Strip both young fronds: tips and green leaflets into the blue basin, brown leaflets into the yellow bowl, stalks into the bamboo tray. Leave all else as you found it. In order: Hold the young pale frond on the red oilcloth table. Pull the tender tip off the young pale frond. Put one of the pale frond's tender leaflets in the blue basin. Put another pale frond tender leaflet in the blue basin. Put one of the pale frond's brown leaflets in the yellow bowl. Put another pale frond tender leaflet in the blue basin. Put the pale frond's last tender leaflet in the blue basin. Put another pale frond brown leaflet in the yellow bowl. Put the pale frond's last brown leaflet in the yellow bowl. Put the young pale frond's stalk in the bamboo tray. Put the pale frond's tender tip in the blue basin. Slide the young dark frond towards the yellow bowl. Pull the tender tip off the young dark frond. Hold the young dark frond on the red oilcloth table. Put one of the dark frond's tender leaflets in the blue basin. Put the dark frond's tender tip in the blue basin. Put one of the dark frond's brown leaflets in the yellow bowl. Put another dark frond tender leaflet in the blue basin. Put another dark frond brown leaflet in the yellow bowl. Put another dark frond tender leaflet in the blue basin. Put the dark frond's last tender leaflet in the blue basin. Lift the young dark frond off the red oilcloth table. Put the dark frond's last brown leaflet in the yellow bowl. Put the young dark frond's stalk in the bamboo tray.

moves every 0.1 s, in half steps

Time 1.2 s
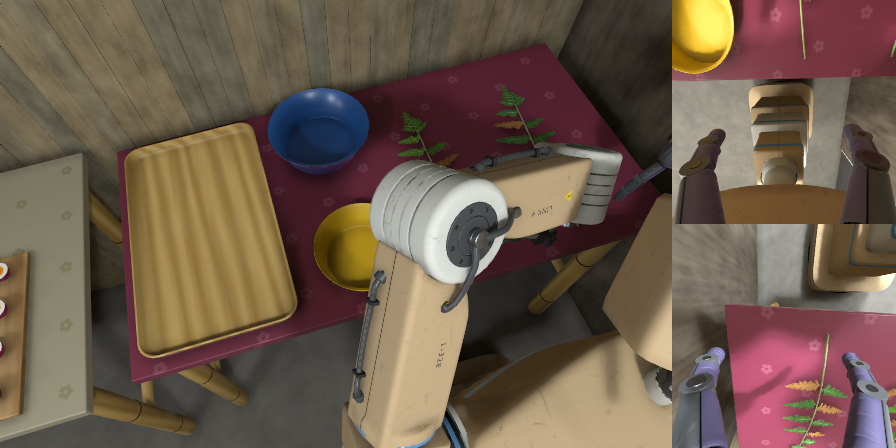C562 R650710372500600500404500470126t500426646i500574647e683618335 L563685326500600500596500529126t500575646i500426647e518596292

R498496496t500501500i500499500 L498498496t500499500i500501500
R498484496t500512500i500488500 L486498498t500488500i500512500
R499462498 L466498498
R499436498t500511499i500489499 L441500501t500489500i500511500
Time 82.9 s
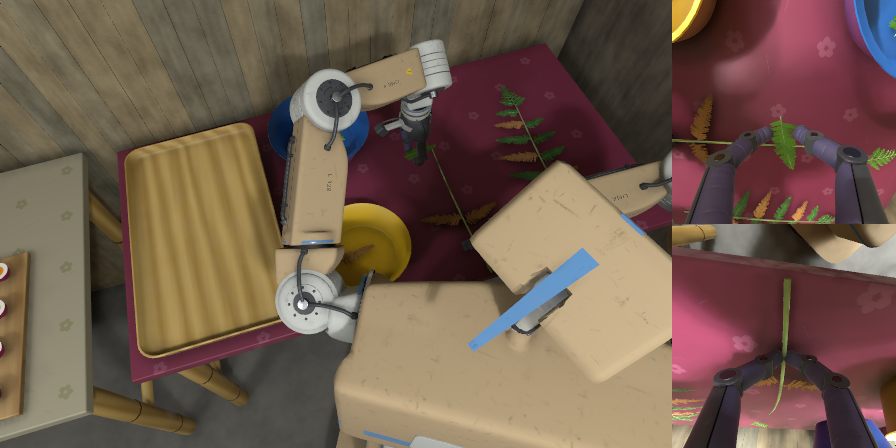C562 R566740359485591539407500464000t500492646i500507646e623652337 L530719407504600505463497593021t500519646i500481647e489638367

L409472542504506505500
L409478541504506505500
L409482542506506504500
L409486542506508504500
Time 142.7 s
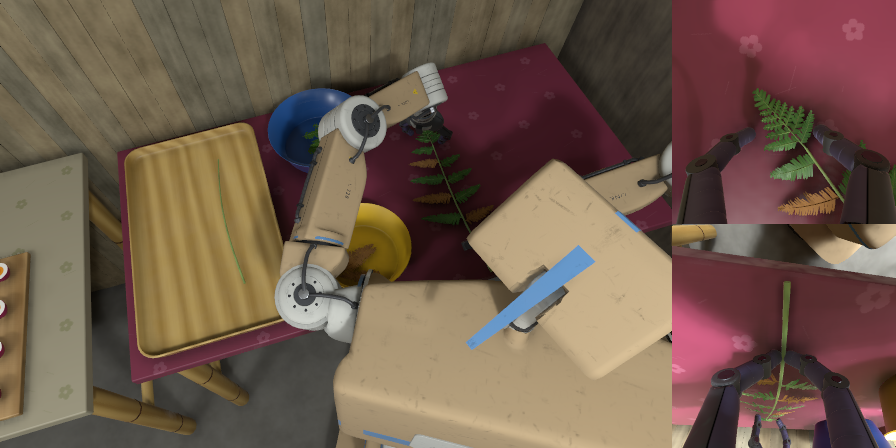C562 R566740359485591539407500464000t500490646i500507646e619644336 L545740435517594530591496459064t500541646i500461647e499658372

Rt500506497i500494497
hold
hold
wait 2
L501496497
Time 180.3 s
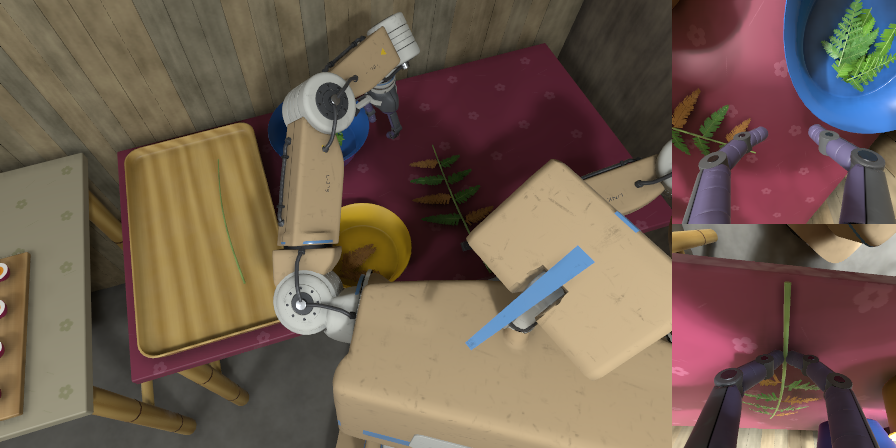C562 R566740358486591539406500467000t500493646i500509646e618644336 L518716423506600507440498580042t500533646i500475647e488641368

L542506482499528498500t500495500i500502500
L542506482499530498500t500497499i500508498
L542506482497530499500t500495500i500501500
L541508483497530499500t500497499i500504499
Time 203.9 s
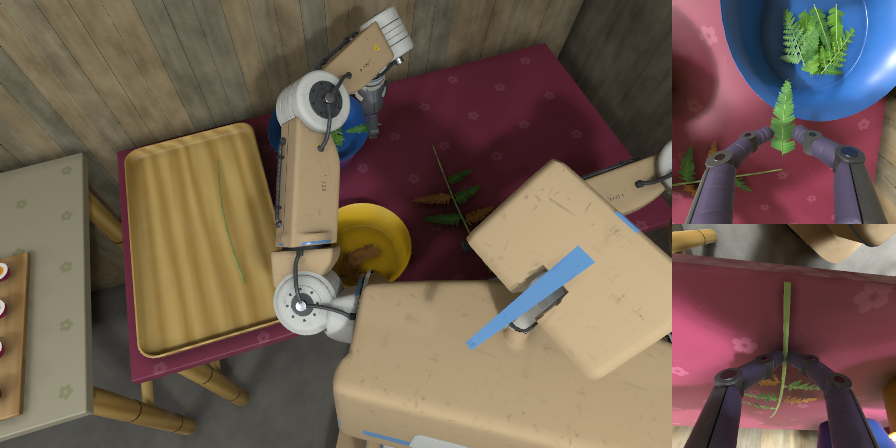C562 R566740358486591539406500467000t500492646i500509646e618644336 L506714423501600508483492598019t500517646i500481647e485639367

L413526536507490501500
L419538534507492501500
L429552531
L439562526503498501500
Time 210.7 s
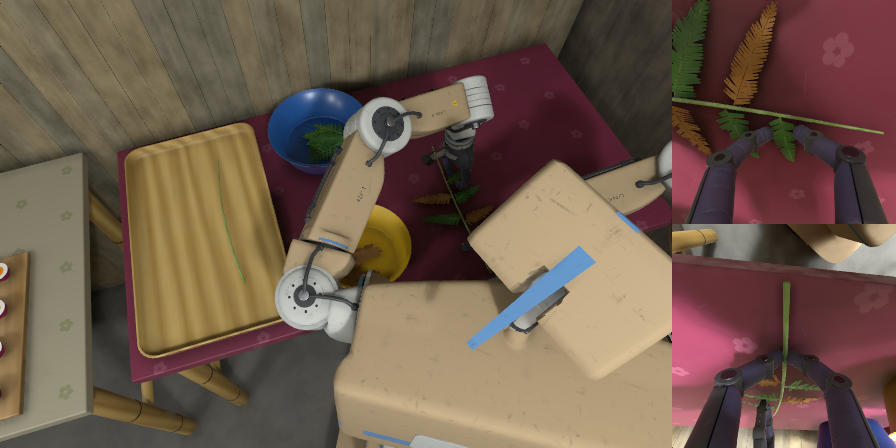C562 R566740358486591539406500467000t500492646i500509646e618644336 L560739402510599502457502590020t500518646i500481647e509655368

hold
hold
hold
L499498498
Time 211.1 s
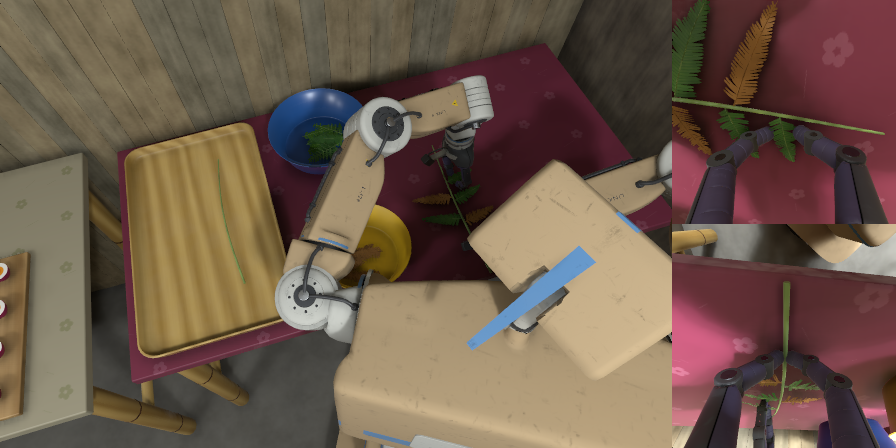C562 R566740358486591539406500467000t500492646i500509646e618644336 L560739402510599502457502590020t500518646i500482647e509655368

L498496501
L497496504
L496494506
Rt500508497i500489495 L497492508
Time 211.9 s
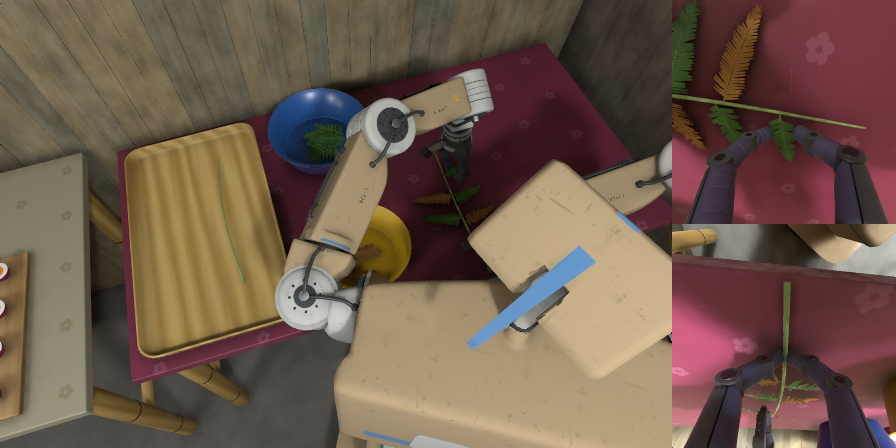C562 R566740358486591539406500467000t500493646i500509646e618644336 L558736405510599502457502590020t500518646i500481647e510654367

L449446513503502501500
L425442520504504503500
L412446524503506505500
L408454525503508505500
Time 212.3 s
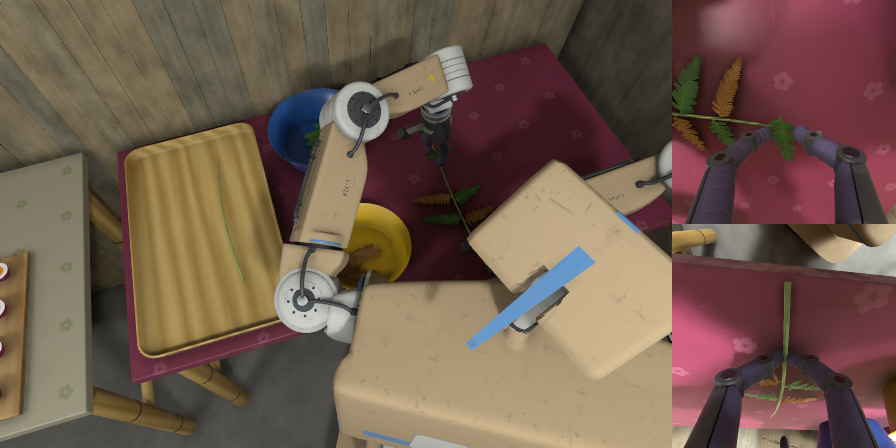C562 R566740358486591539406500467000t500493646i500509646e618644336 L543725410509600504460499592020t500518646i500481647e499645368

L406456526503508505500
L404460525503508507500
L404466527505506506500
L403472528505506506500
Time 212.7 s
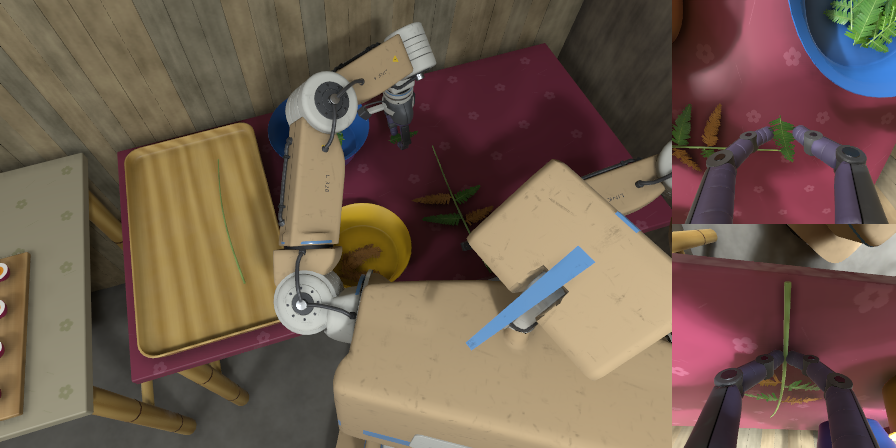C562 R566740358486591539406500467000t500493646i500509646e618644336 L522716417506600507465495594020t500518646i500481647e486639367

L403478528504508505500
L401484529504508505500
L401492529505506506500
L403502528503506507500
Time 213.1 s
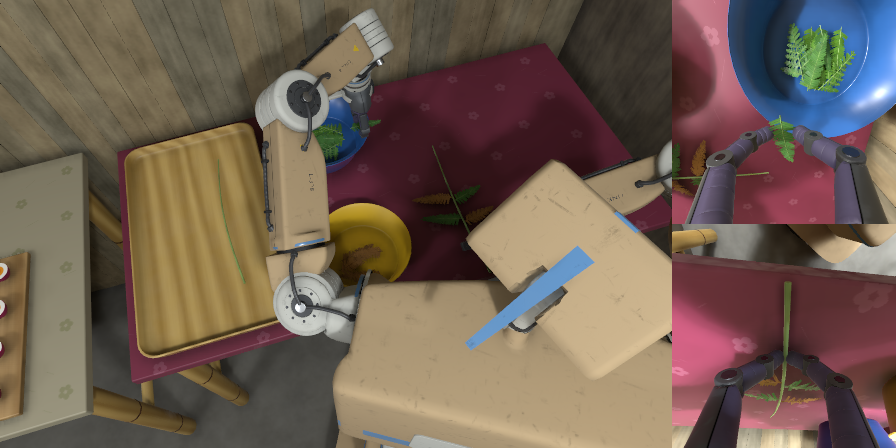C562 R566740358486591539406500467000t500493646i500509646e618644336 L500714424503599510471491595020t500518646i500481647e476638366

L404514527503506507500
L411530526504506505500
L418552523e467546515
L435566517e474558519
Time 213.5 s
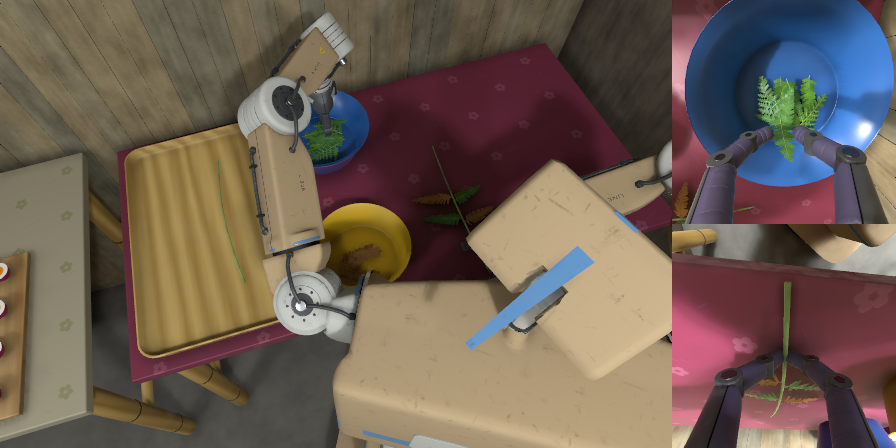C562 R566740358486591540406500467000t500493646i500509646e618644336 L480721431501599511475489596020t500518646i500481647e468644368

L460562510e483554517
L479550503e490542511
L493528499e497528508
L501504497503500501500e502512504
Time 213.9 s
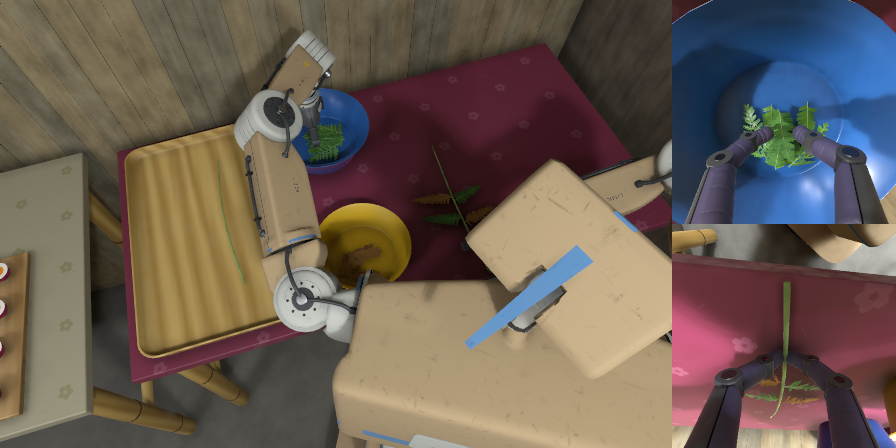C562 R566740358486591539406500467000t500493646i500509646e618644336 L474733433501599512475489596020t500518646i500481647e465652370

hold
hold
hold
hold
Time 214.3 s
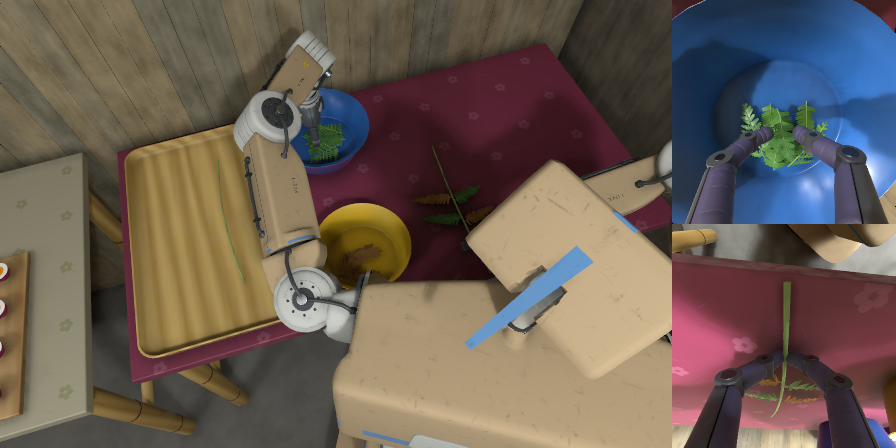C562 R566740358486591539406500467000t500493646i500509646e618644336 L474732433500599512475488596020t500518646i500481647e464652370

L502498495
L504498494
hold
hold
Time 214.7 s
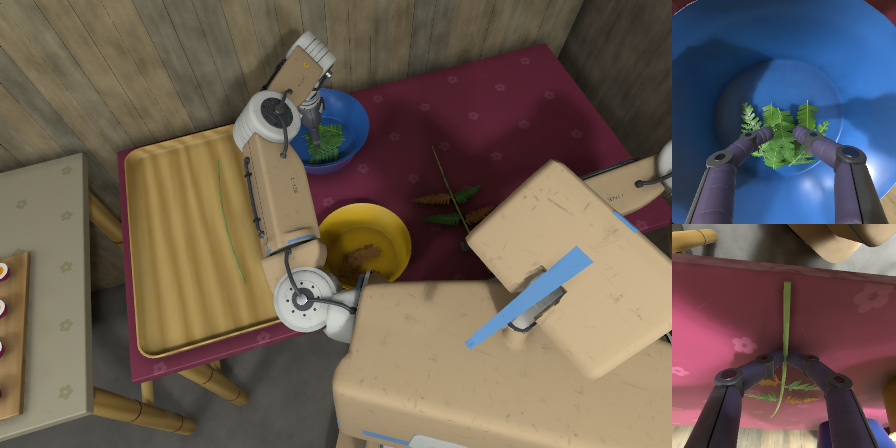C562 R566740358486591539406500467000t500493646i500509646e618644336 L475733432500599512475488596020t500518646i500481647e464652370

hold
hold
hold
hold
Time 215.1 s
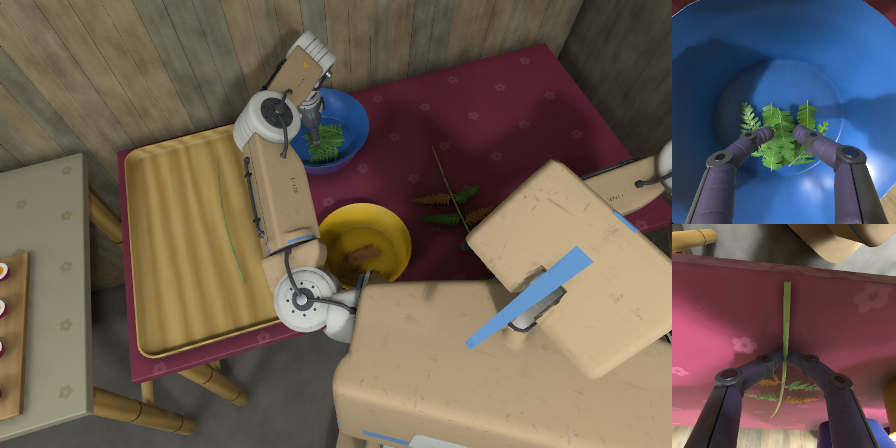C562 R566740358486591539406500467000t500493646i500509646e618644336 L474733432500599512475488596020t500518646i500481647e464652370

Lt500495499i500510497
L503498496t500498499i500503499
L503500496t500501500i500499500
L502496495t500503500i500496500
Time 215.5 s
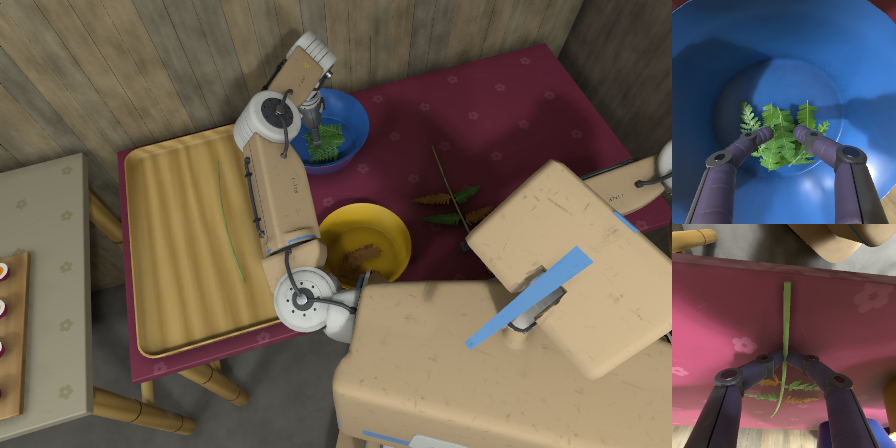C562 R566740358486591539406500467000t500493646i500509646e618644336 L475733432500599512475488596022t500519646i500481647e464653370

L508474489t500504500i500495500
L521452484
L545438470i500498500
L568434457498502501500t500501500
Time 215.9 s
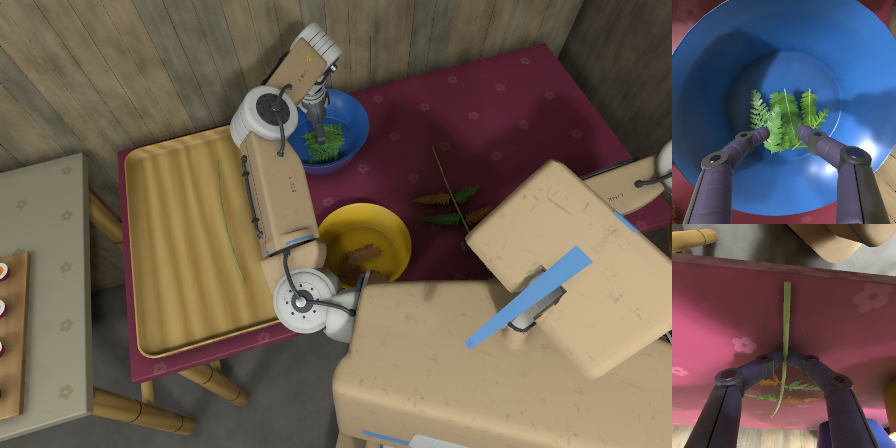C562 R566740358486591539406500467000t500493646i500509646e618644336 L480725429500599513475487596030t500523646i500476647e464647368

L582446448496504500500t500501500
L589464445494506501500e536464492
L596478442494508501500e547460491
L600486440493508499500
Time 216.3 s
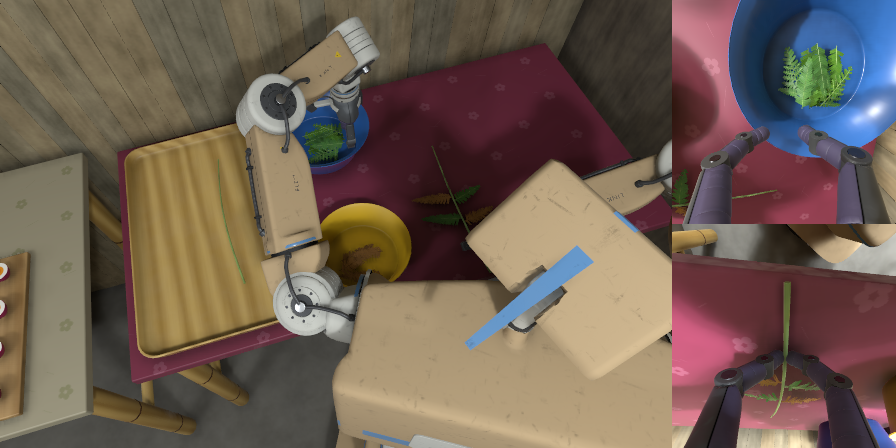C562 R566740358486591539406500467000t500493646i500509646e618644336 L498716418500599510479490597031t500524646i500476647e470638366

L600496440491508500500
L596502442491508500500e557490500
L598508441493508499500e559492499
L595512442493508499500e558502501
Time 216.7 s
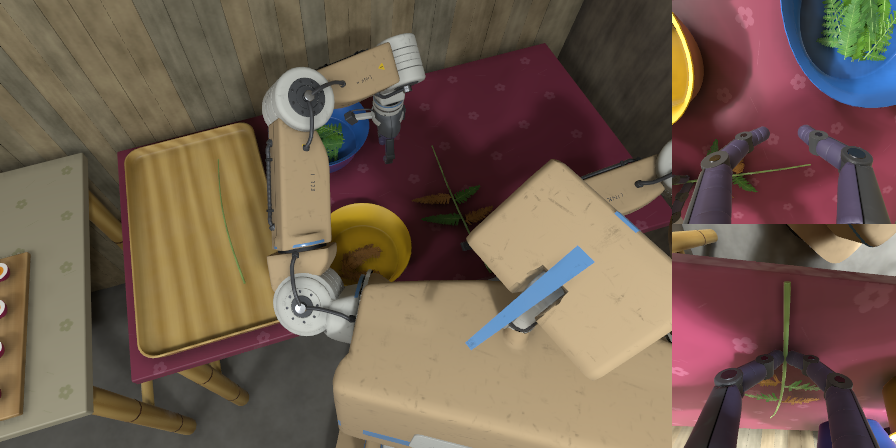C562 R566740358486591539406500467000t500493646i500509646e618644336 L520717406500600505485495599031t500524646i500476647e481635365

L595520442493508499500
L591524444493508499500
L591532444493508499500
L584540449493508499500
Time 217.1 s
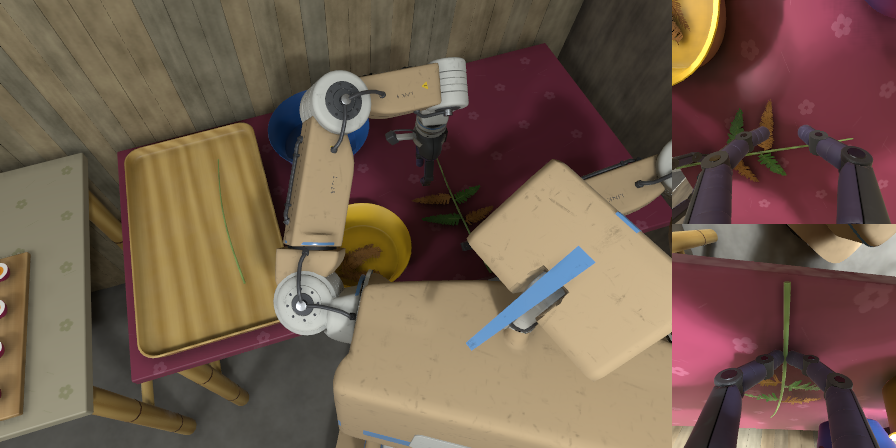C562 R566740358486591539406500467000t500493646i500509646e618644336 L540723394500600500491500600031t500524646i500476647e495639366

L565554460
L545566472499502498500
L522558485
L506544493
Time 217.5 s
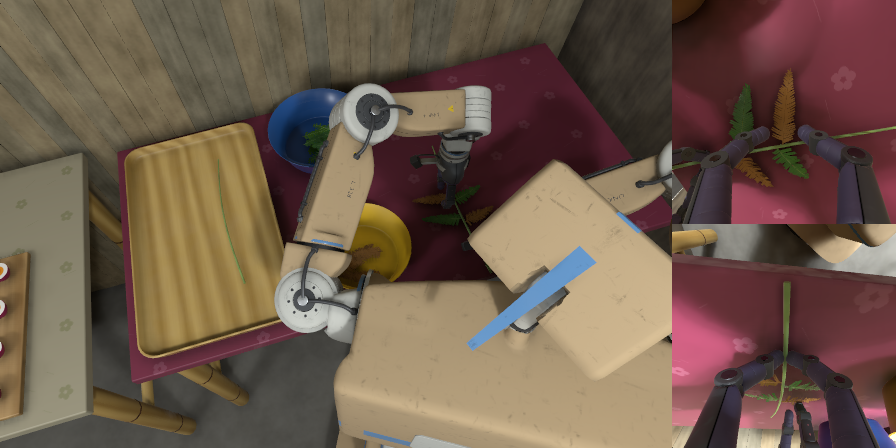C562 R566740358486591539406500467000t500493646i500509646e618644336 L551736387500600498494502600031t500524646i500476647e504647367

L498522496
hold
L499498498
hold
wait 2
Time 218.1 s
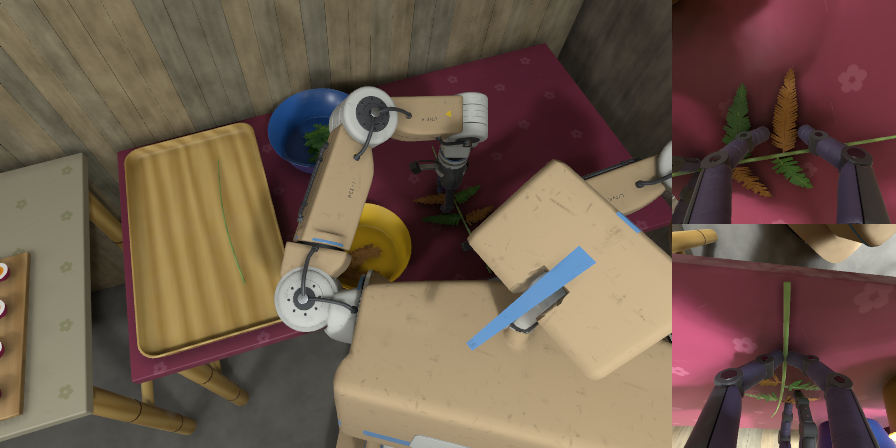C562 R566740358486591539406500467000t500493646i500509646e618644336 L551739387500600498494502600031t500524646i500476647e504649368

L497496499
hold
L498498501
hold
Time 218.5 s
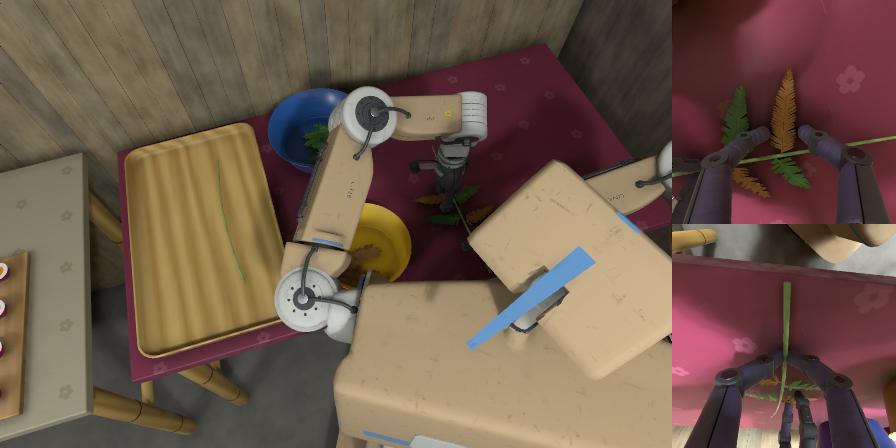C562 R566740358486591539406500467000t500493646i500509646e618644336 L550739388500600498494502600031t500524646i500476647e503649368

hold
hold
L499496494t500495500i500506500
hold
Lt500495500
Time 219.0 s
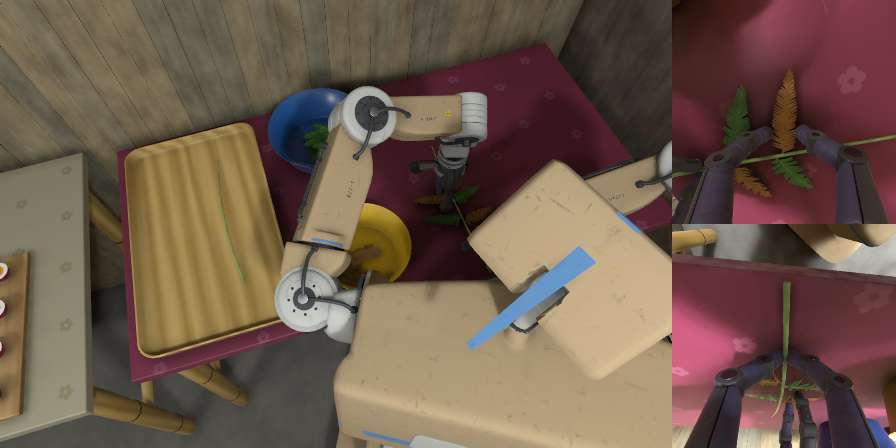C562 R566740358486591539406500467000t500493646i500509646e618644336 L550739387500600498494502600024t500520646i500480647e503649368

Lt500499500i500502500
Lt500496499i500506498
hold
Li500507498
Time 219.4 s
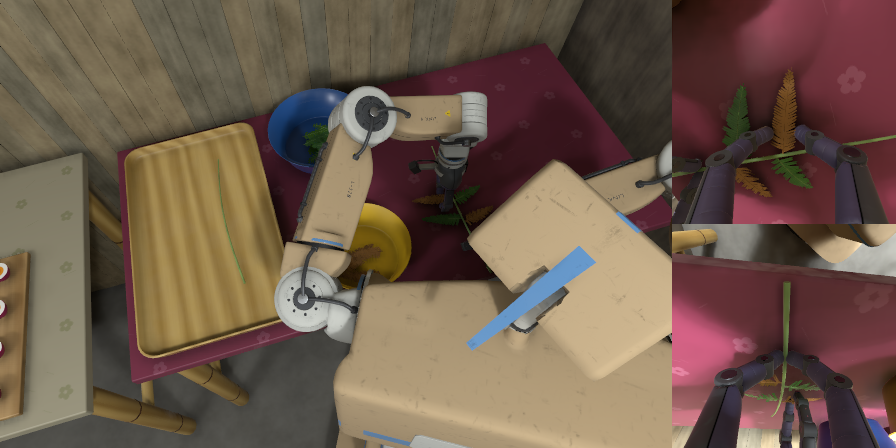C562 R566740358486591539406500467000t500493646i500509646e618644336 L550739387500600498494502600022t500520646i500481647e503649368

hold
Lt500496498
hold
hold
Lt500493498i500510497
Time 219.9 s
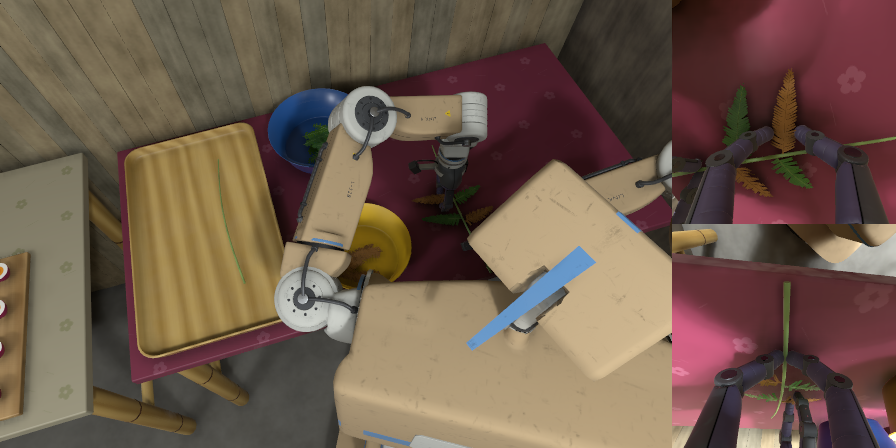C562 R566740358486591539406500467000t500493646i500509646e618644336 L550739387500600498494502600022t500520646i500481647e503649368

Lt500492498i500512496
hold
hold
hold
L499498498
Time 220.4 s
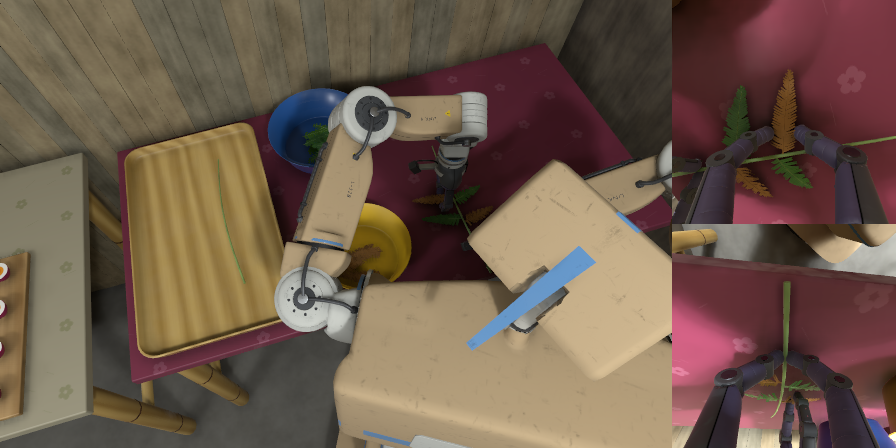C562 R566740358486591539406500467000t500493646i500509646e618644336 L550739387500600498494502600021t500519646i500481647e503649368

L498498501
L497496504
L496494506
L495492509
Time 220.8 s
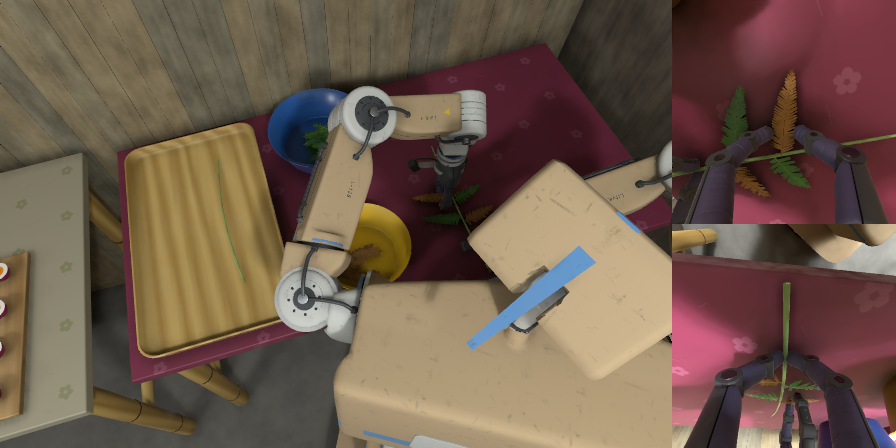C562 R566740359486591540406500467000t500493646i500509646e618644336 L550739389500600498494502600021t500518646i500480647e503649368

Rt500508496i500487494 L493492510
Rt500510495i500485493 L494488507
Rt500506497i500490496 L493470499
L486450489
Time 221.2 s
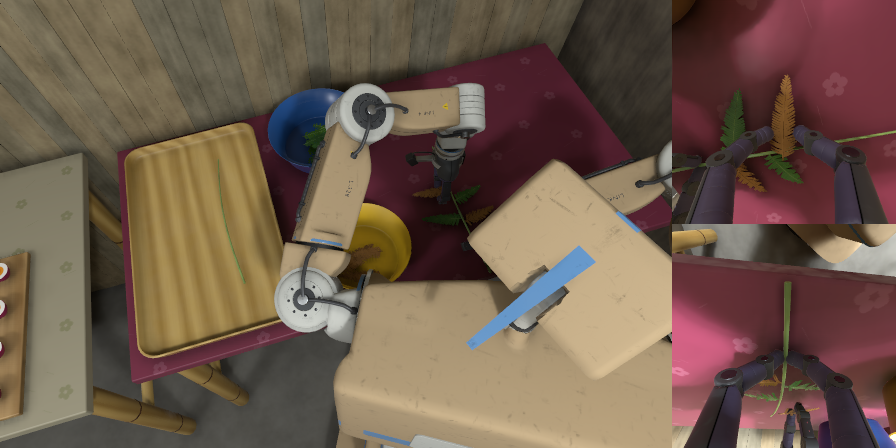C562 R566740358486591539406500467000t500493645i500509646e618644336 L548734390500600498494502600020t500518646i500481647e502647368

L469434472498496501500
L453426456495492503500e452440483
L437434441494488505500e440438480
L428450432494486505500e431456484
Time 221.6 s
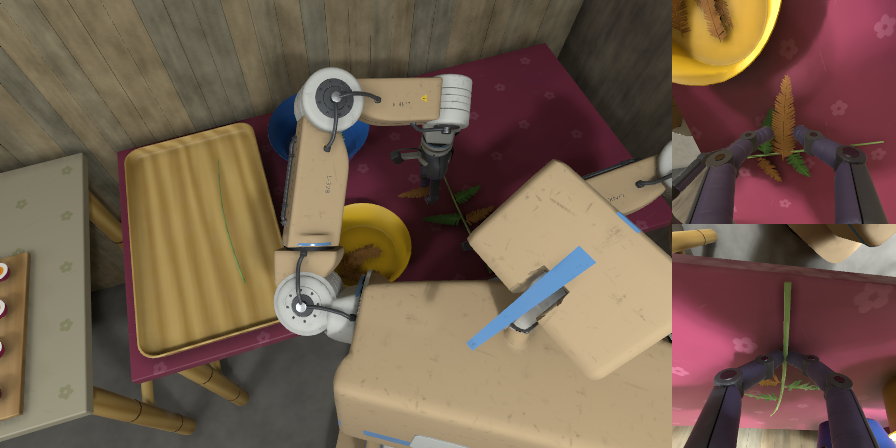C562 R566740358486591539406500467000t500493646i500509646e618644336 L537720380499600496487504599020t500518646i500481647e491635365

L426470431492486506500e425478491
L420486429492486506500e427480486
L420506429491486504500e428490487
L425526429491488504500e432510496
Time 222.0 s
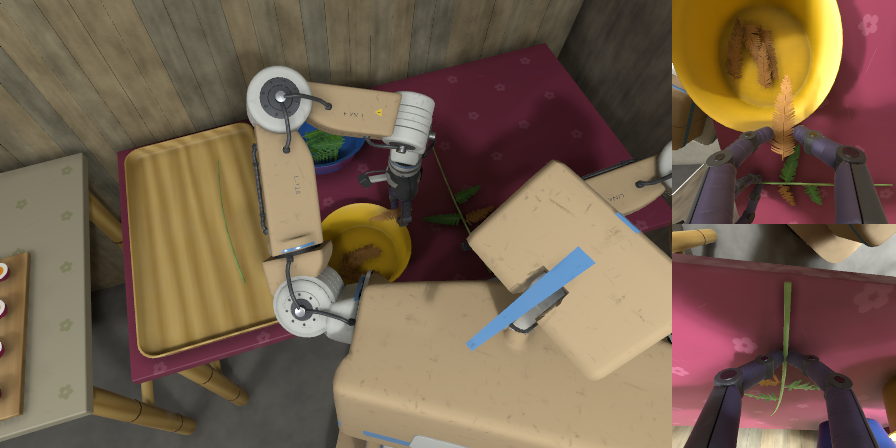C562 R566740358486591539406500467000t500493646i500509646e618644336 L520720365497600491476508597020t500518646i500481647e473631362

L435548436493492503500
L443564445
L462564462
L478552477499498503500
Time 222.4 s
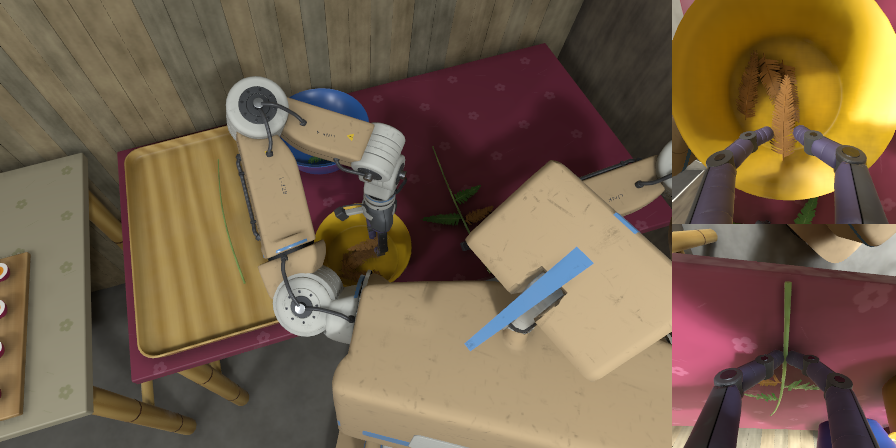C562 R566740358486591539406500467000t500493646i500509646e618644336 L509733356496599489474510596020t500518646i500481647e464638364

L491528486
L497506495500500500500
L501498497
hold
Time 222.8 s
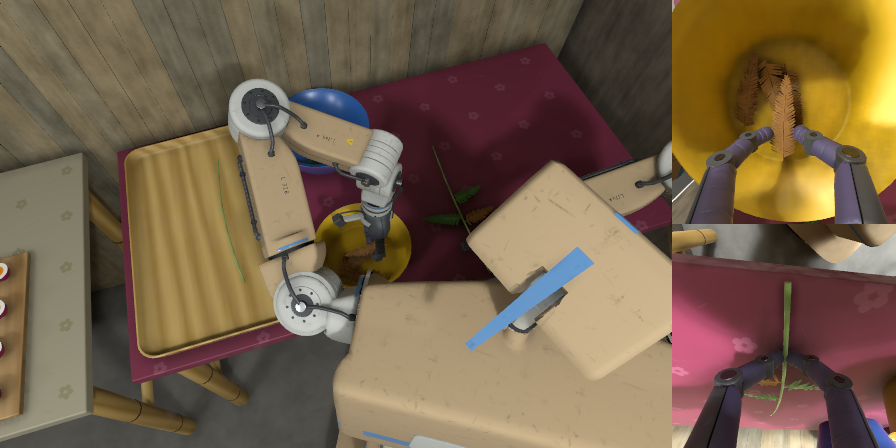C562 R566740358486591539406500467000t500493646i500509646e618644336 L508736355496599489473510596020t500518646i500481647e463641365

Lt500495498i500509497
L502498499t500498499i500503499
Lt500501500i500499500
L501500497t500503500i500497500
L501498497t500505500i500495500
L507478501t500504500
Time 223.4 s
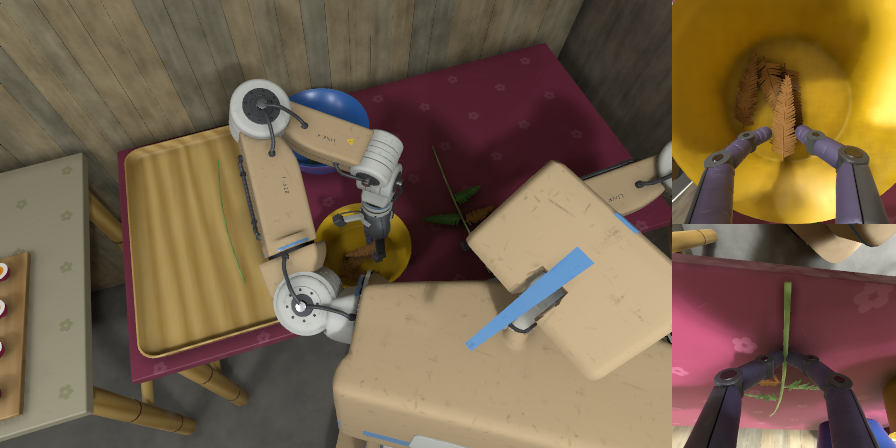C562 R566740358486591539406500467000t500493646i500509646e618644336 L508736355496599488473510596026t500521646i500478647e464641366

L517456508
L533440518i500499500
L550432527
L566438537502496499500
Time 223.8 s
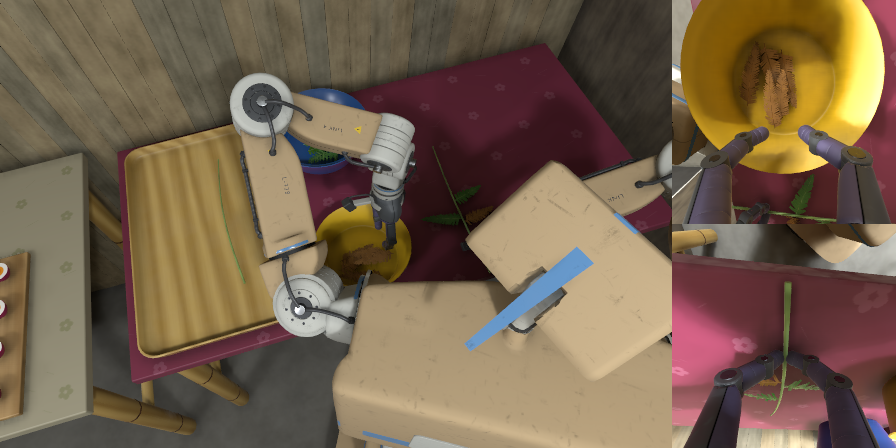C562 R566740358486591539406500467000t500493646i500509646e618644336 L515724359496599489473510596031t500524646i500476647e467634363

L573456543505492497500i500501500
L582472548506490495500
L585484549506490495500
L583496550506488495500
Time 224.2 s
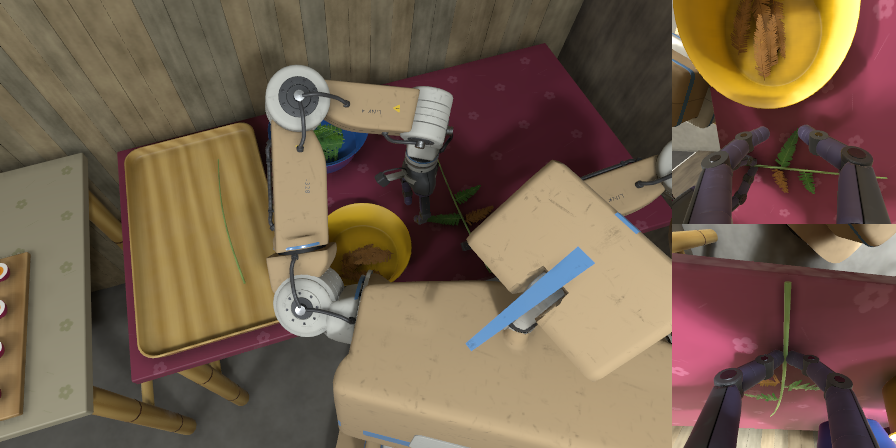C562 R566740358486591539406500467000t500493646i500509646e618644336 L532718370499600492467508594031t500524646i500476647e482632363

L586506550508488494500
L583516550509488496500
L579526547509488496500
L577538546508490494500
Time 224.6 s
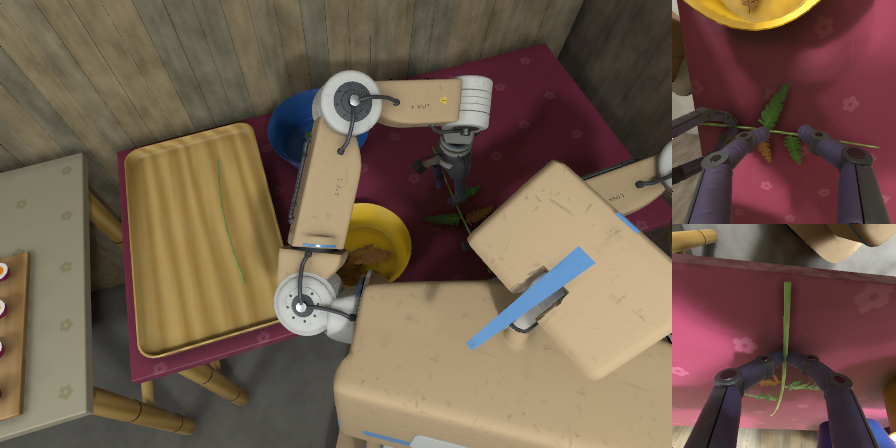C562 R566740358486591539406500467000t500493646i500509646e618644336 L551721381502600496459505591031t500524646i500477647e499637363

L571548542508490494500
L549560530
L525564515505498497500
L510558507
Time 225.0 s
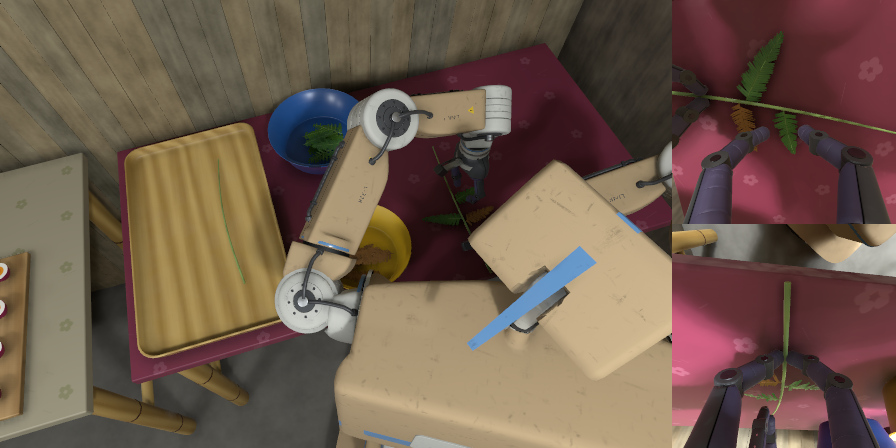C562 R566740358486591539406500467000t500493646i500509646e618644336 L562733388505600499455503589031t500524646i500477647e511647364

L503542501
L499520498
hold
hold
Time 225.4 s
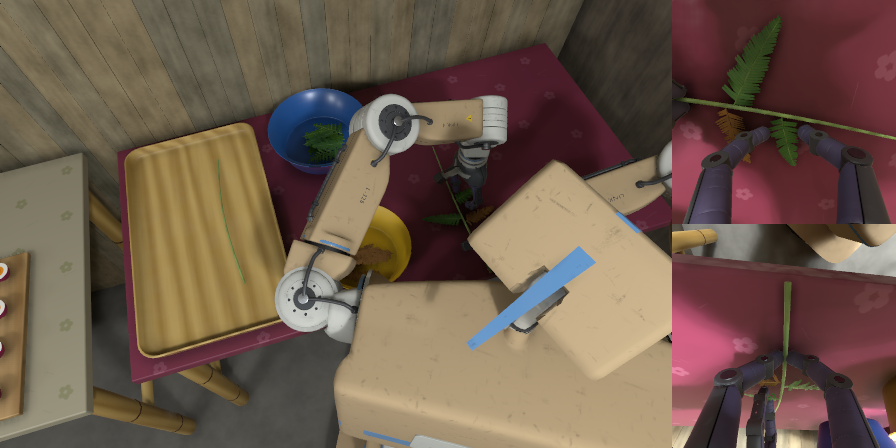C562 R566740358486591540406500467000t500493646i500509646e618644336 L563739388505600500455502589031t500524646i500477647e512650365

Lt500495500i500506500
hold
Lt500495500i500506500
Lt500499500i500502500
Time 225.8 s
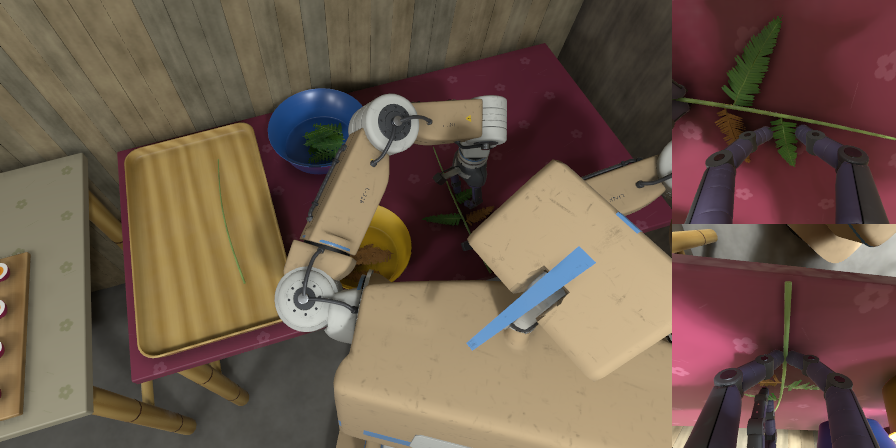C562 R566740358486591539406500467000t500493646i500509646e618644336 L563739388505600501455502589024t500521646i500480647e512650365

Lt500496499i500506498
hold
Lt500495498i500507497
hold
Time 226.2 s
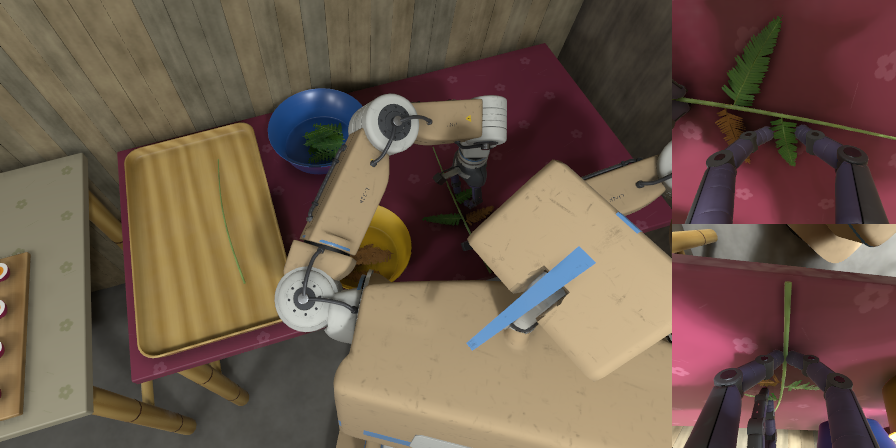C562 R566740358486591539406500467000t500493646i500509646e618644336 L563739388505600501455502589022t500520646i500481647e512650365

Li500506498
hold
hold
Lt500492498i500511497
L499498498i500512496
hold
Lt500492497
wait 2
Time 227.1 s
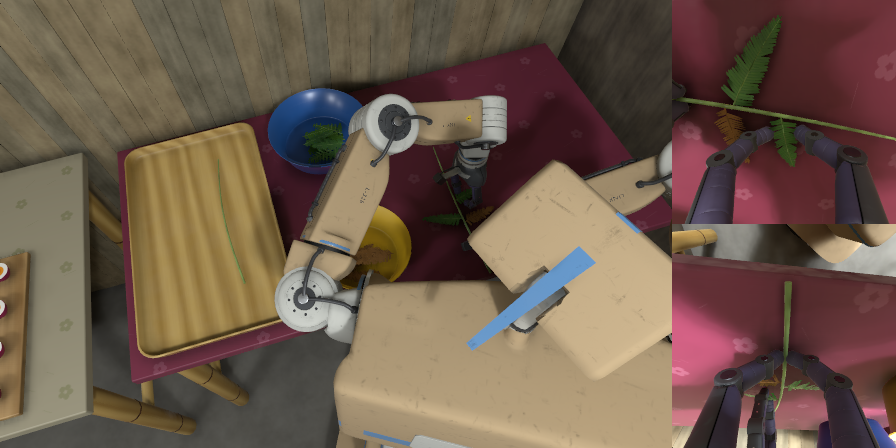C562 R566740358486591539406500467000t500493645i500509646e618644336 L563739388505600501455502589021t500519646i500481647e512650365

hold
L497498499
L496498502
L498496505
L499494507
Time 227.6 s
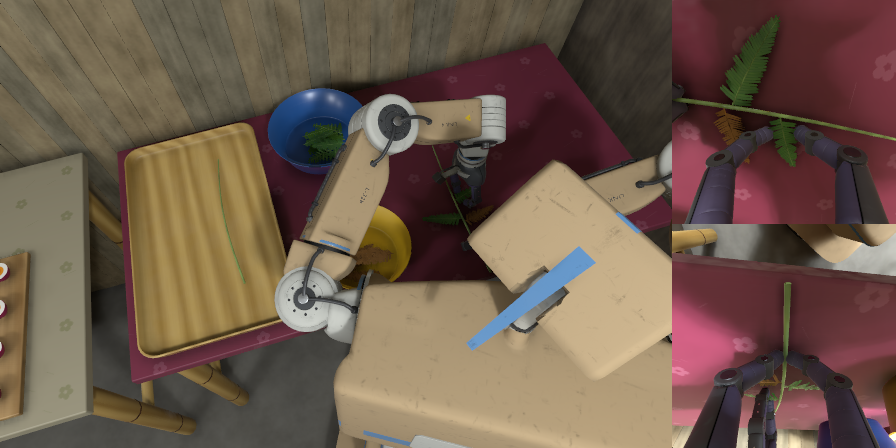C562 R566740359486591540406500467000t500493646i500509646e618644336 L562739389506600500455502589021t500519646i500481647e512651365

Ri500488495 L497492508
Rt500509496i500486493 L495492509
Rt500507497i500488495 L493488510
Rt500506498i500490496 L487474510
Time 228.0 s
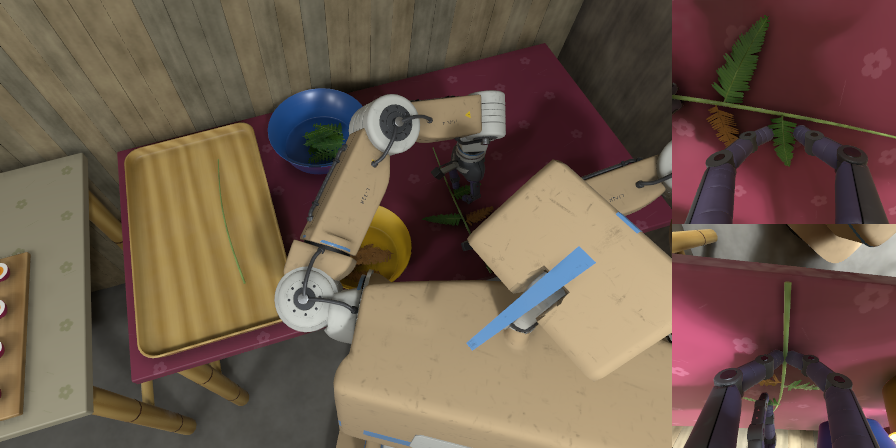C562 R566740358486591539406500467000t500492646i500509646e618644336 L562738391505600500455502589021t500518645i500481647e512650365

L475460512e483472497
L451450518500502500500
Rt500507497 L431446528503506501500
L419448536504508503500
